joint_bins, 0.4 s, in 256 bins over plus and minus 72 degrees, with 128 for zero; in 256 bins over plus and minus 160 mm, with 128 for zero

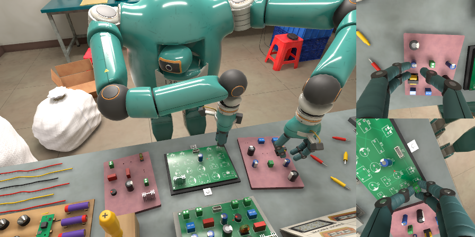R joints 87 18 -67 94 -103 97 117, 369 81 63, -6 -1 -100, -90 44 5, 0, tips 0 -9 145, 12 11 147, -12 5 145. L joints 93 72 -88 105 -88 72 -49, 472 262 71, 0 0 -100, -20 -98 0, 18, tips 0 18 145, 12 -17 146, -12 -17 147. Torso joints 457. Base. Camera 808 -127 594, -73 11 -67, 19 98 -4

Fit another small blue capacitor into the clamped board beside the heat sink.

127 127 126 127 126 126 129 0 128 124 131 128 130 130 128 132 130 127 128 128 127 127 127 128 36 128 128 128 128 128 128 128 128 128 128 128 128 128
